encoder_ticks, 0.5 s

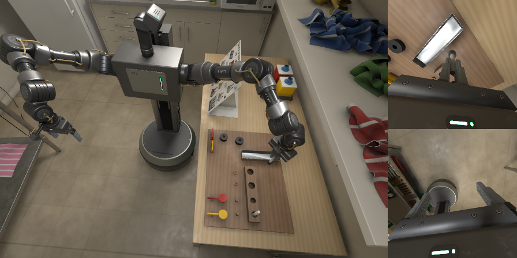R joints 137 33 -128 103 -73 35 152, 511 -297 154, 0 0 -100, 0 -100 0, 110. L joints -34 135 -9 68 -53 52 46, 451 698 122, 0 0 -100, 78 63 0, 11. Torso joints 612. Base. Camera 885 354 949, -54 -6 -84, -14 99 2
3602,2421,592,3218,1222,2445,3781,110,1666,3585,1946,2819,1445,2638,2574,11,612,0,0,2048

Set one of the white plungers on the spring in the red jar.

3595,2417,587,3203,1223,2446,3771,110,1655,3590,1950,2813,1446,2642,2578,7,612,-120,-11,2167
